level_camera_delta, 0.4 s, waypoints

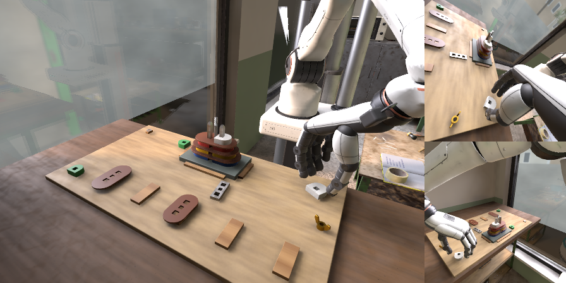R 237 324 446, 0 100 0, -44 0 90, 49, tips 21 32 177, 30 102 178, 5 101 178, -18 102 172, -39 106 155. Base. Camera 380, 1 47 88, 100 -1 0

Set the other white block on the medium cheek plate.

R499525501500500500499t500500500m500500500r500500500l500500500 B500500500
